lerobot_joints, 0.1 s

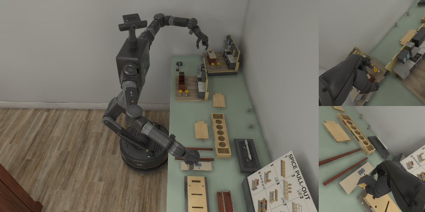R joints 71 72 -81 47 128 -60 -67, 471 -613 914, 1 0 -100, 88 48 1, 20, tips 15 22 124, 15 69 125, 7 45 62, -10 42 56, -22 42 51. L joints 123 80 -114 104 88 -60 15, 466 409 1074, 0 0 -100, -98 18 0, 34, tips 15 -13 124, 14 -80 125, 6 -43 74, -10 -40 66, -21 -39 60. Torso joints 325. Base. Camera 469 -1404 2124, -15 70 -69, 98 18 -3
{"right_j1.pos": 71.1, "right_j2.pos": 72.5, "right_j3.pos": -81.1, "right_j4.pos": 47.3, "right_j5.pos": 127.5, "right_j6.pos": -59.7, "right_j7.pos": -67.3, "right_grip.pos": 21, "right_thumb_x.pos": 14.9, "right_thumb_y.pos": 22.1, "right_thumb_z.pos": 124.1, "right_index_x.pos": 15.0, "right_index_y.pos": 69.3, "right_index_z.pos": 125.0, "right_middle_x.pos": 6.5, "right_middle_y.pos": 44.7, "right_middle_z.pos": 62.5, "right_ring_x.pos": -9.7, "right_ring_y.pos": 42.4, "right_ring_z.pos": 56.1, "right_little_x.pos": -21.8, "right_little_y.pos": 41.7, "right_little_z.pos": 51.2, "left_j1.pos": 122.9, "left_j2.pos": 80.4, "left_j3.pos": -114.2, "left_j4.pos": 104.3, "left_j5.pos": 87.8, "left_j6.pos": -59.7, "left_j7.pos": 15.2, "left_grip.pos": 35, "left_thumb_x.pos": 14.9, "left_thumb_y.pos": -13.2, "left_thumb_z.pos": 124.2, "left_index_x.pos": 14.4, "left_index_y.pos": -80.1, "left_index_z.pos": 125.2, "left_middle_x.pos": 6.4, "left_middle_y.pos": -43.4, "left_middle_z.pos": 73.9, "left_ring_x.pos": -9.6, "left_ring_y.pos": -40.4, "left_ring_z.pos": 65.7, "left_little_x.pos": -21.3, "left_little_y.pos": -39.3, "left_little_z.pos": 59.6, "t1.pos": 324.9, "forward.pos": 0.0, "left.pos": 0.0, "turn_left.pos": 0.0}

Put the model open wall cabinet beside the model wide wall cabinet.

{"right_j1.pos": 71.2, "right_j2.pos": 72.0, "right_j3.pos": -81.1, "right_j4.pos": 46.7, "right_j5.pos": 127.5, "right_j6.pos": -59.8, "right_j7.pos": -67.4, "right_grip.pos": 5, "right_thumb_x.pos": 15.8, "right_thumb_y.pos": 39.6, "right_thumb_z.pos": 120.2, "right_index_x.pos": 17.3, "right_index_y.pos": 53.0, "right_index_z.pos": 120.6, "right_middle_x.pos": 6.6, "right_middle_y.pos": 44.4, "right_middle_z.pos": 62.7, "right_ring_x.pos": -10.6, "right_ring_y.pos": 42.2, "right_ring_z.pos": 55.8, "right_little_x.pos": -21.5, "right_little_y.pos": 41.7, "right_little_z.pos": 51.1, "left_j1.pos": 122.8, "left_j2.pos": 80.0, "left_j3.pos": -114.3, "left_j4.pos": 104.1, "left_j5.pos": 87.9, "left_j6.pos": -59.5, "left_j7.pos": 15.2, "left_grip.pos": 35, "left_thumb_x.pos": 14.8, "left_thumb_y.pos": -13.9, "left_thumb_z.pos": 124.2, "left_index_x.pos": 14.5, "left_index_y.pos": -79.4, "left_index_z.pos": 125.2, "left_middle_x.pos": 6.4, "left_middle_y.pos": -44.3, "left_middle_z.pos": 73.2, "left_ring_x.pos": -9.7, "left_ring_y.pos": -40.3, "left_ring_z.pos": 65.5, "left_little_x.pos": -21.2, "left_little_y.pos": -39.5, "left_little_z.pos": 59.6, "t1.pos": 324.9, "forward.pos": -20.5, "left.pos": -3.6, "turn_left.pos": 5.1}
